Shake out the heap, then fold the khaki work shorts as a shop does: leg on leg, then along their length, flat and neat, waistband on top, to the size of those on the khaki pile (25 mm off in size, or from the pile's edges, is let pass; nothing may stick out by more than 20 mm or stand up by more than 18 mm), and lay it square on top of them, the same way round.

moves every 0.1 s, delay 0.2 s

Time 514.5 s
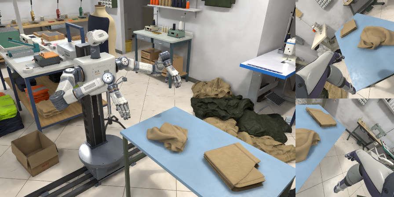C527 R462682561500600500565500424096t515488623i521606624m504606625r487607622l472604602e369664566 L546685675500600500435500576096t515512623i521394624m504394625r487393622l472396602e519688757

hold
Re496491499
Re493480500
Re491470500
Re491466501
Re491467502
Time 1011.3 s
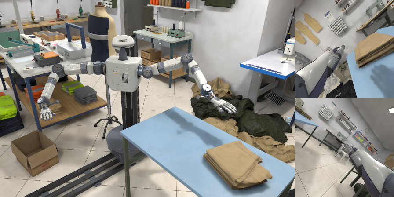C527 R318744624528579445536439430030t556604575i527644597m504654602r483642601l460624584e307681735 L627711597529587460454549574030t556396574i527356596m504347602r482355598l460377585e579647707

L481475503498505500500
L484481502498504501500
L488486501499503501500
L492491500
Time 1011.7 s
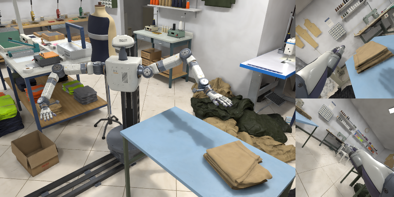C527 R318744625528579445536439430030t556604575i527644597m504654602r483642601l460624584e307681735 L619700598526585455460552575030t556396574i527356596m504347602r482355598l460377585e577641713

hold
L499499500
hold
hold
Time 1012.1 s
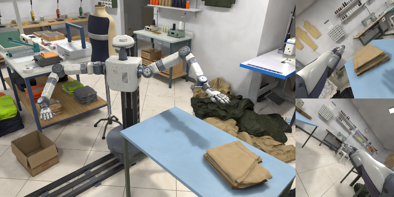C527 R318744624528579445536439430030t556604575i527644597m504654602r483642601l460624584e307681735 L614694598524585453462553576030t556396574i527356596m504347602r482355598l460377585e576638714

Lt503502501i499502502
Lt519519512i498510511m500507507r501502502
Lt521547530i496518517m500521516r502510510l502503504
Lt500576545i496527521m500537521r504524518l505507508
Lt457590540i496526517m500536515r504529519l508513513
Lt445572522m500523508l509515513
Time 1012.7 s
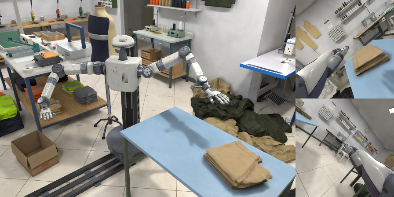C527 R318744624528579445536439430030t556604575i527644597m504654602r483642601l460624584e307681735 L615694598524585453462553576038t572413585i525365606m504355610r483358601l461378586e576638714

Lt458542505i499511505m500512502r502516506l506510508
Lt481520497r501509503l503506504
Lt489508498
Rt503498500i500498502 Ll501501501
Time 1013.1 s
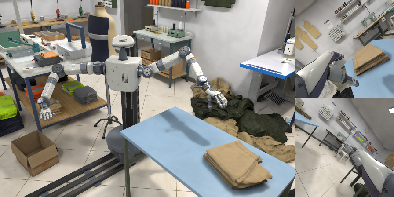C527 R318744624528579445536439430030t556604575i527644597m504654602r483642601l460624584e307681735 L615694598524585453462553576096t526505625i521391623m504391625r487388620l471393600e576638714

Rt518481511i498490510m500494506r500501498 Ll501501501
Rt521453530i496478520m500481515r501495504l502497504 Ll501500500
Rt500424544i495469523m500466520r503480514l505492509
Rt457410540i497477515m500464516r504474516l509485515
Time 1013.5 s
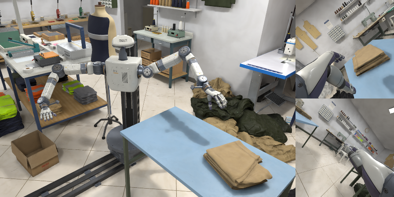C527 R318744624528579445536439430031t557603575i526642598m504653602r483642601l460624584e307681735 L615694598524585453462553576096t516512623i521394624m504393625r488393622l471395602e576638714

Rt445428522i498482509m500475509r503473513l510484514
Rt457458505m500485503
Rt481480497r501492502
Rt492492498l501498502
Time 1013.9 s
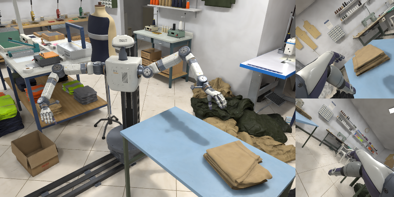C527 R318744624528579445536439430089t539507626i521609623m504613625r487615619l469611598e307681735 L615694598524585453462553576096t515512623i521394624m504393625r488393622l472397603e576638714

Rt494497499
hold
Rt497500500
hold
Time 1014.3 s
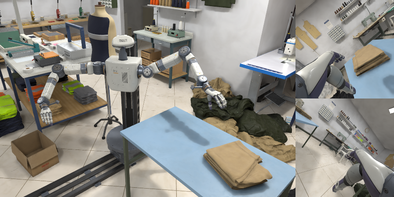C527 R318744624528579445536439430096t519488623i521606624m504606625r488607621l471605602e307681735 L615694598524585453462553576096t515512623i521394624m504393625r488393622l472397603e576638714

hold
hold
hold
hold
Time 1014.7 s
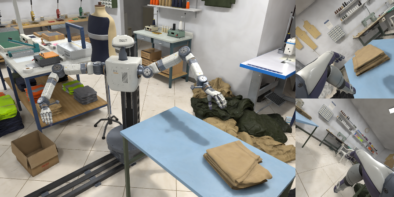C527 R318744624528579445536439430096t515488623i521606624m504606625r488607621l472604602e307681735 L615694598524585453462553576096t515512623i521394624m504393625r488393622l472397603e576638714

hold
hold
hold
hold
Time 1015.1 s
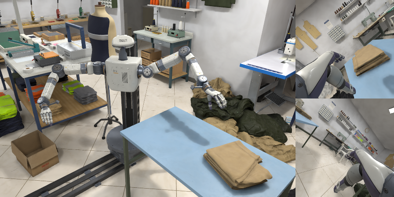C527 R318744624528579445536439430096t515488623i521606624m504606625r488607621l472604602e307681735 L615694598524585453462553576096t515512623i521394624m504393625r488393622l472397603e576638714

done
